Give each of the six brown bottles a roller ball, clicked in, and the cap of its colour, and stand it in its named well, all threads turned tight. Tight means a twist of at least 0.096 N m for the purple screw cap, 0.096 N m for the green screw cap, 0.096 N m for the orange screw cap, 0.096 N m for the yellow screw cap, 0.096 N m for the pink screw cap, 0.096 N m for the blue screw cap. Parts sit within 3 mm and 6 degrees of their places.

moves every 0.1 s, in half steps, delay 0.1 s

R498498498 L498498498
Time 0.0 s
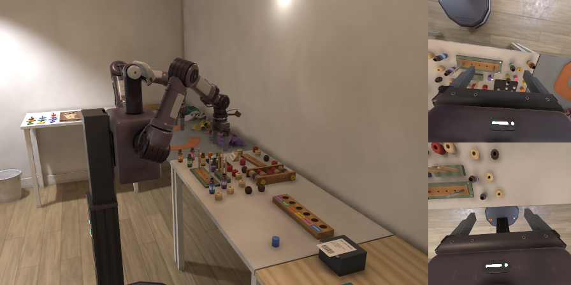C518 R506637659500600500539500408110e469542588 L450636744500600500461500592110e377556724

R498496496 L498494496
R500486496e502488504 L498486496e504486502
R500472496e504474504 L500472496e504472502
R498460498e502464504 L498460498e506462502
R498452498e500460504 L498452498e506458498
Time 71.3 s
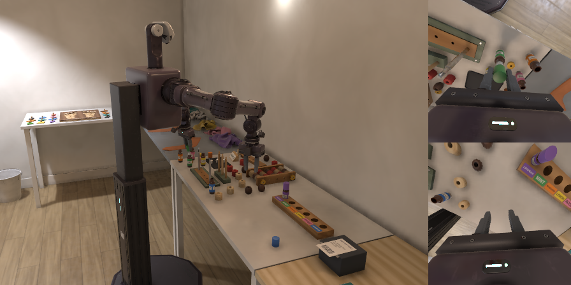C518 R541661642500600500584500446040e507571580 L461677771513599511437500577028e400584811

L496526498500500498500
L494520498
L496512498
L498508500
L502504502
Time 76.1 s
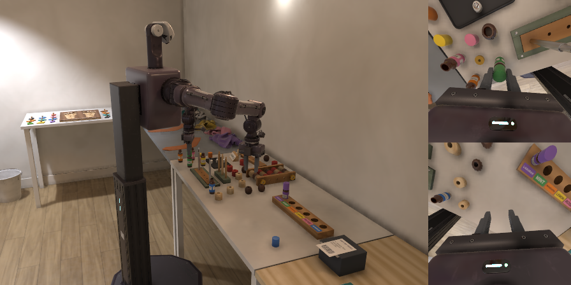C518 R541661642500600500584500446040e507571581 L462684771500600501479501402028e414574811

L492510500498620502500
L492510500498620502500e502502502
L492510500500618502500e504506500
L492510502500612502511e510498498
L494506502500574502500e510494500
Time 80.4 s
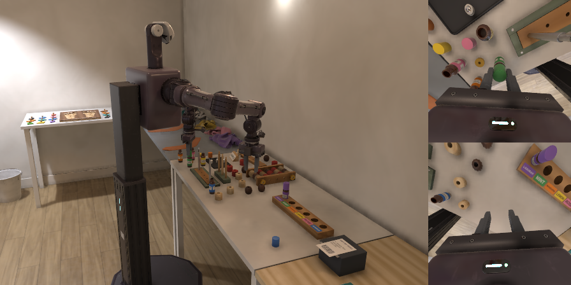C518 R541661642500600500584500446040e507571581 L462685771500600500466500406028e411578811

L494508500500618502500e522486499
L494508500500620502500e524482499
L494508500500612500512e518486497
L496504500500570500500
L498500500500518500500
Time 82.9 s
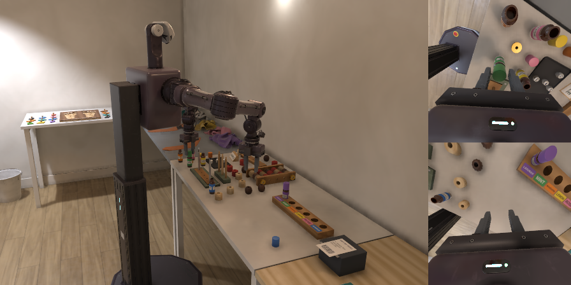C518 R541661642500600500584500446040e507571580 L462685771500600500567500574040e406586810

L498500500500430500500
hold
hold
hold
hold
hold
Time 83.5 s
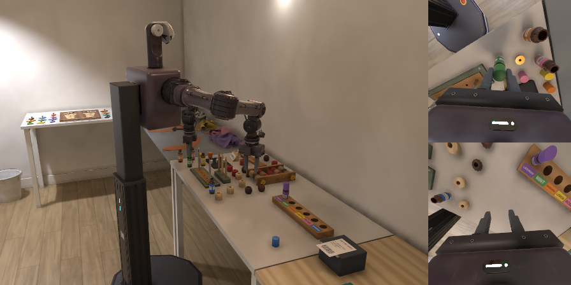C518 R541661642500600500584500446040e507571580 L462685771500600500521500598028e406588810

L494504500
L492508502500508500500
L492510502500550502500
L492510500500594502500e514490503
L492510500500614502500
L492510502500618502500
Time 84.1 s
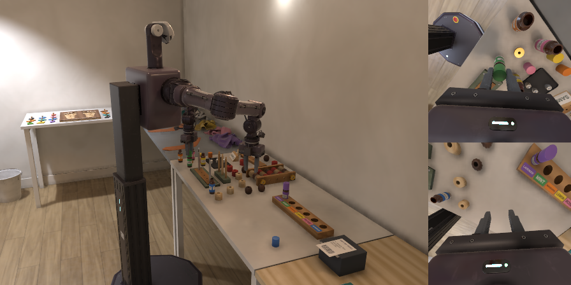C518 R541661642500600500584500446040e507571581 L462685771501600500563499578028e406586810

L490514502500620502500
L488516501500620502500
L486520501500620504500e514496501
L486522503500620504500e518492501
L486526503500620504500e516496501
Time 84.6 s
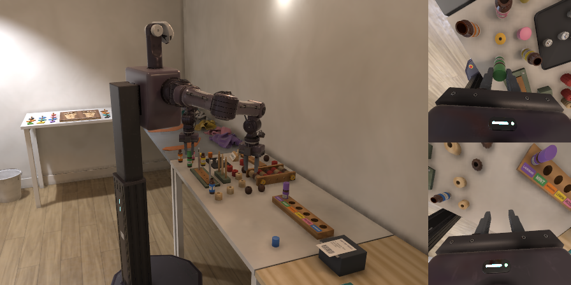C518 R541661642500600500584500446040e507571581 L462685771500600500597500477028e408584810

L484528503500618504500e516500499
L484532503500618502500e516498499
L486534503500620504500e518498501
L486530505500620504500e522498497
L486526505500618504500e520494499
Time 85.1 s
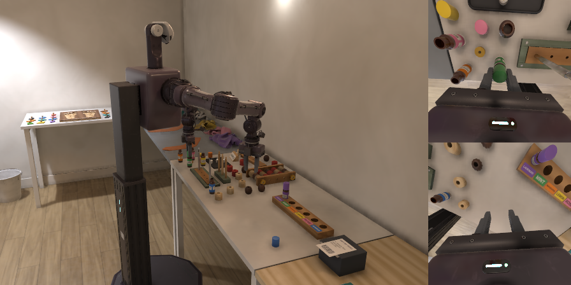C518 R541661642500600500584500446040e507571581 L461687771500600500521500402028e410580811

L486528505500620504500e522494499
L486528505500620504500
L486530503500620504500
L486530503500620504500e514512497
L486532503500620504500
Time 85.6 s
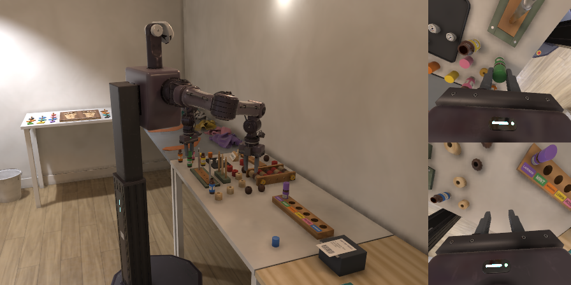C518 R541661642500600500584500446040e507571581 L462687771500600500421500438028e413576811

L488532503502612504500
L490532506500570504500
L490532506500526504500
L490532506
hold
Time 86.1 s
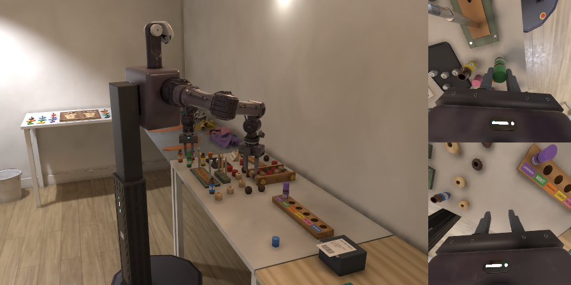C518 R541661642500600500584500446040e507571581 L461687771500600501400500497028e415575811

L490528506
L490510506
L490486506500498502500
L494450504500484502500
L504416498500466500500
L520398497500444500500
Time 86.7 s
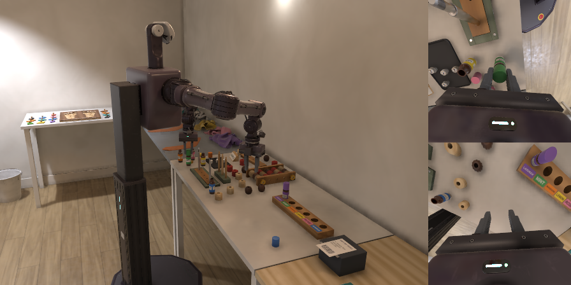C518 R541661643500600500584500446040e507571581 L461682773499600500400499493028e412573811

L544396502500426500500e510460498
L574412509500420500500e542462494
L595430514500418500500e565466489
L605450514500418500500e579460481
L602466512502420498500e585454472
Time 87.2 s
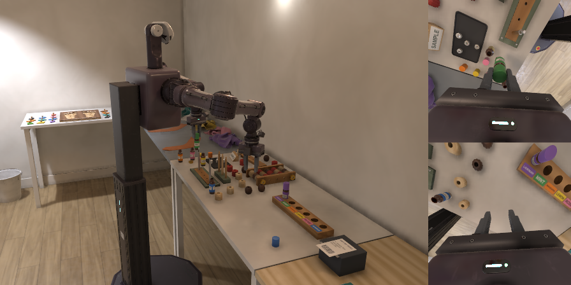C518 R541660642500600500584500446040e507571580 L476658774499600499426499433028e418563810

L584480510502430498500e571472473
L562492509502442498500e549498482
L530502505500466498500e528506489
Le510504496
L498500502
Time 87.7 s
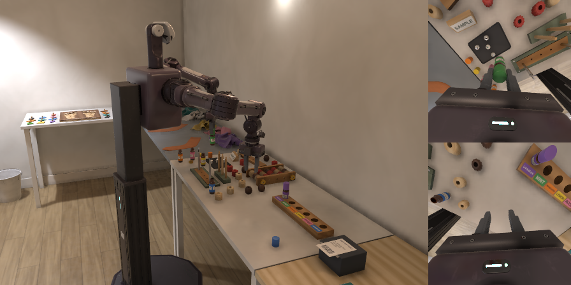C518 R541661642500600500584500446040e506571580 L497653776500600500475500403028e433557804

hold
hold
B501498495
B503494485
B505489474
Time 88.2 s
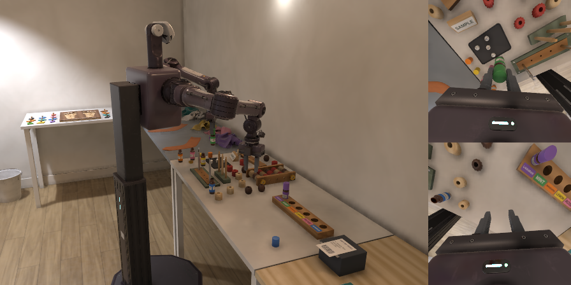C518 R541660641500600500584500446040e506571580 L497653775500600500475500403028e434558804

L500498496 B507484463
B509480453
B510476444
B511473437
B512471432
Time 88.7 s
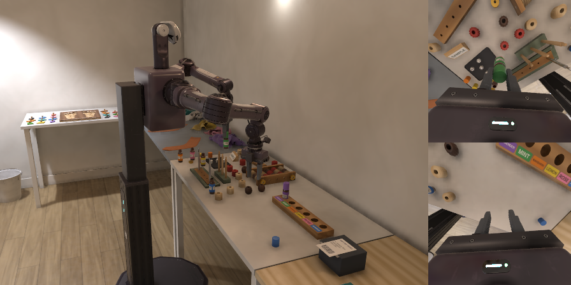C518 R542661617500600500575500434040e498571562 L519653756500600500460500408028e461558794

B512469427
B512467424
B513467423
B513468424
B512469426
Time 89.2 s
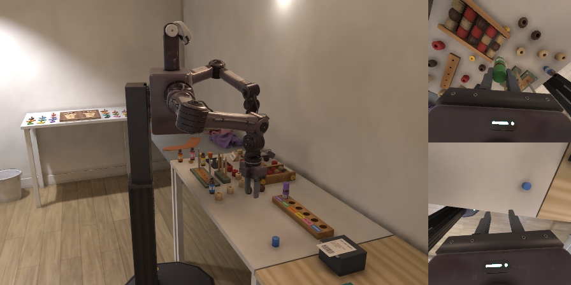C518 R534661573500600500553500415040e476571532 L551653713500600500436500423028e506557765

B512470430
B511472435
B510476443
B509480451
B507483461
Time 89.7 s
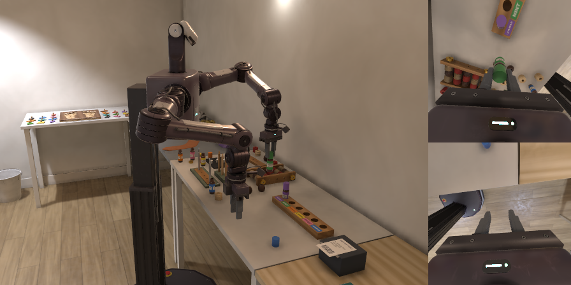C518 R515661535500600500530500405040e449571511 L568653666500600500419500442028e538557729

B505487471
B504493482
hold
hold
hold
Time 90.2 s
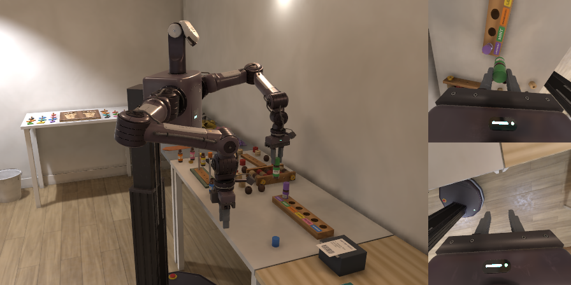C518 R506661523500600500520500402040e438571505 L571653648500600500413500450028e547557714

hold
hold
hold
hold
hold
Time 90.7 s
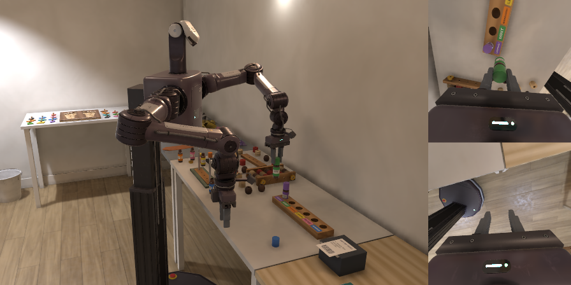C518 R506661523500600500520500402040e438571505 L571653649500600500413500450028e547557714

hold
L518488493500484500500
L541480476502466502500e514482447
L564486461506448504500e522486417
L578502451506434506500e522502399
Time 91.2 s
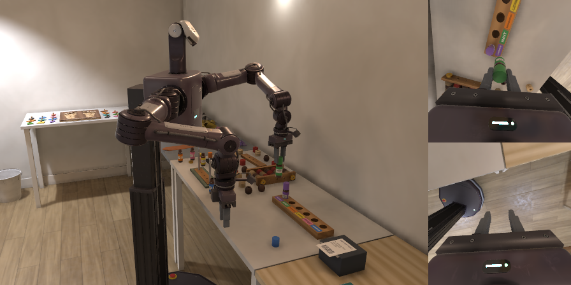C518 R506660524500600500520500402040e438571505 L575651646499600501420500439028e548556709

L568540459504428506500e520528401
L549572472504426506500e515558421
L525586487502426506500e510570446
L506580498502428506500e505568466
L498562502500436506500
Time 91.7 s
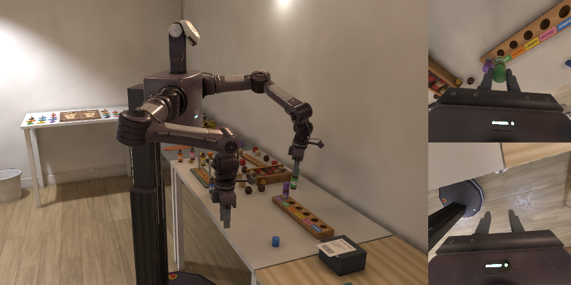C518 R507661523500600500520500402040e438571505 L591664635490600502476500403028e553565687

L496544502500448506500
L498522502500470502500
hold
hold
hold
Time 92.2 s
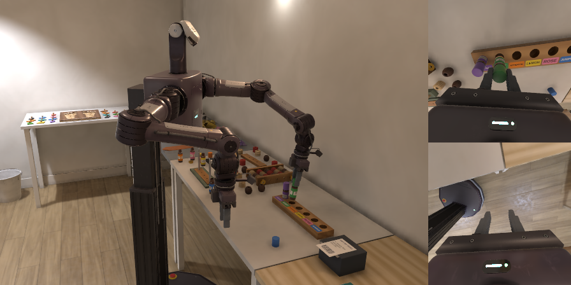C518 R506661523500600500520500402040e438571505 L591675635487599498514500401028e553575686

hold
hold
L498498506
hold
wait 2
L494512502500500502500
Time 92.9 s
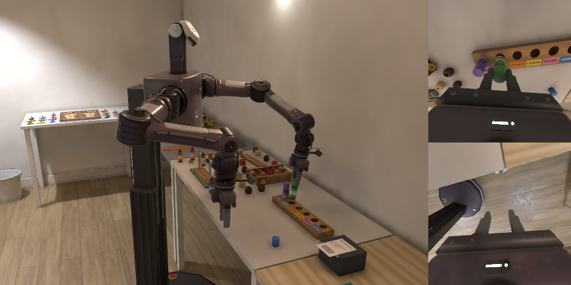C518 R506661524500600500520500402040e438571505 L591674636487599498514500401028e553574686

L492526502
L496522502
L500510504
R498498502 L502504504
L502504504
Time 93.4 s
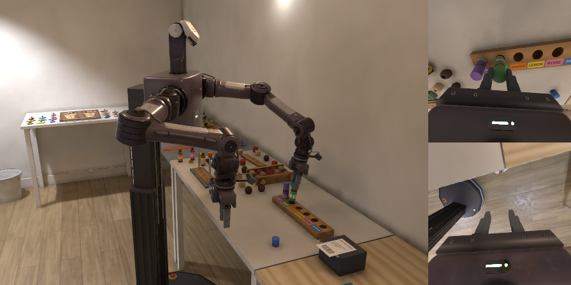C518 R506661523500600500520500402040e438571505 L591679636486599498514500401028e552577684

L500504502500500496500
L494506502500500492500
hold
L498500504
hold
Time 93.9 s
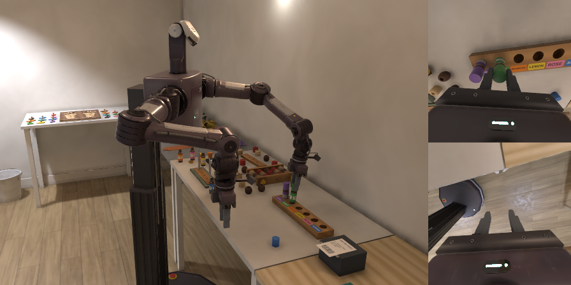C518 R506661523500600500520500402040e438571505 L591680636489599498514500401028e552578686

hold
L492506502502500490500
L486512501503500482500
L486514501503500484500
L490514502500500492500
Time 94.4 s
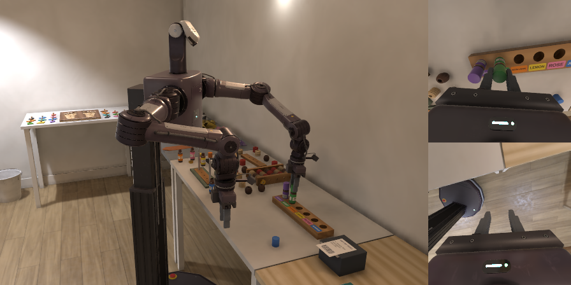C518 R506661523500600500520500402040e438571505 L590682635496600499514500401028e552578689

L492518504
L492520506502508500500
L490520506502550500500
L488524507502594502500
L488524509502616504500
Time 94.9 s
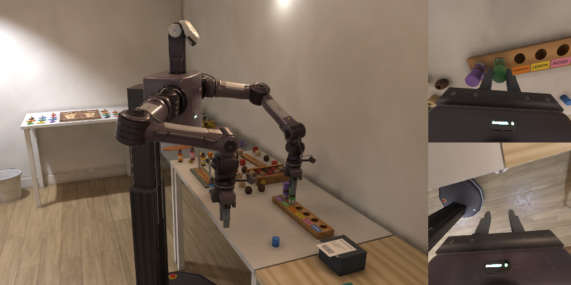C518 R506661523500600500520500402040e438571505 L589685635501600500499500400028e552578689

L490524510502620504500
L490524510502622504500
L490524510502614504500e501508484
L494518508502572502500e500516492
L498510508500526502512e500512498
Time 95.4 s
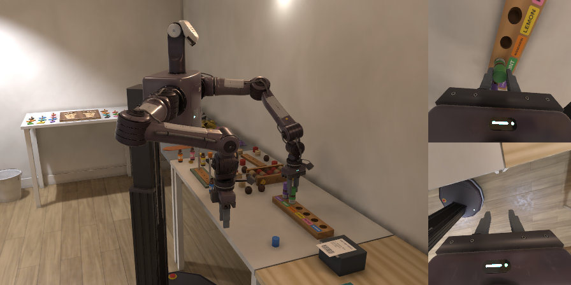C518 R506661523500600500520500402040e439571505 L589685635501600500411501454028e553572686

hold
hold
L496510506
hold
hold
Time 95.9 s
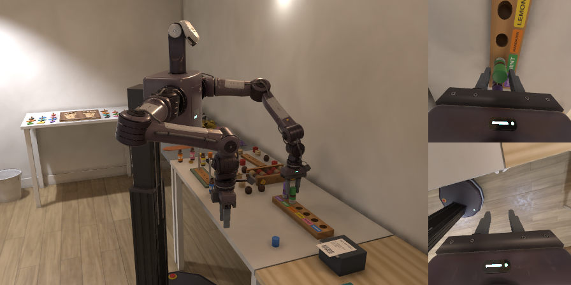C518 R507661523500600500520500402040e438571505 L589687636500600500407500464040e553574686

hold
hold
hold
hold
hold
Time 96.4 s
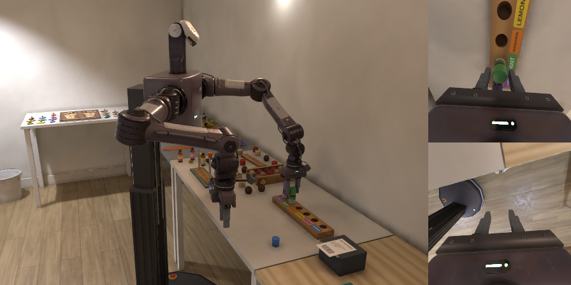C518 R506661523500600500520500402040e438571505 L589686636500600500407500464040e553573686

hold
hold
L498498500
hold
L498500502
hold
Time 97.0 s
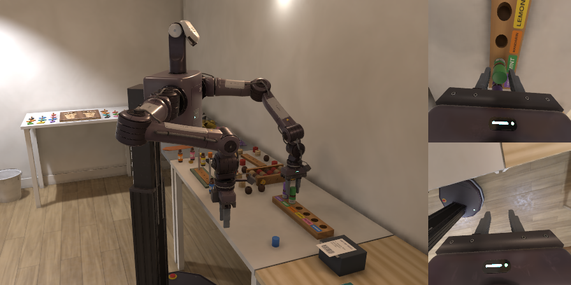C518 R506661523500600500520500402040e438571505 L589686636500600500407500464040e553573686

hold
L498474502500486500500
L498448504500468500500
L493424514500450500500
L485416529500438500500
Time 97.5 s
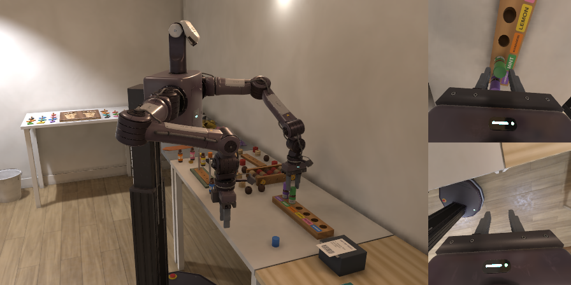C518 R506661523500600500520500402040e438571505 L589679636500600500414500449040e553571688

L469432561500432500500
L454460590500430500500
L448478604500430500500
L443484608500430502500e459496606
L443486606500430502500e452496598
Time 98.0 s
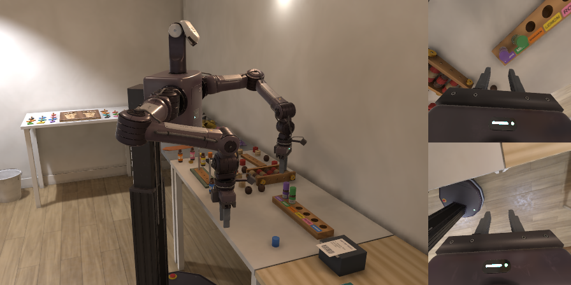C518 R506661524500600500520500402040e438571505 L579665657500600500463500407040e548565713

L446486604500430500500
L446486604500430500500
L445486606500430502500
L445486606500432502500
L445486606500432502500
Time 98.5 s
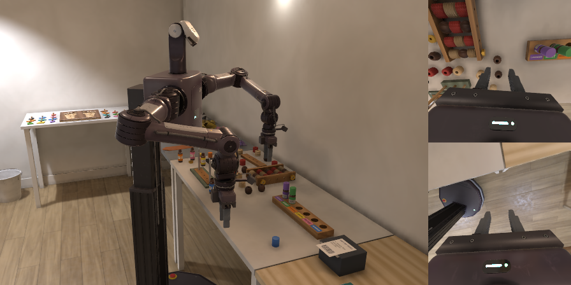C518 R506661523500600500520500402040e438571505 L565662686500600499529499404040e530566742

L446486602502430500500
L448490596502432500500
L459500578500440502500
L470510557500450502500
L485510529502472500500
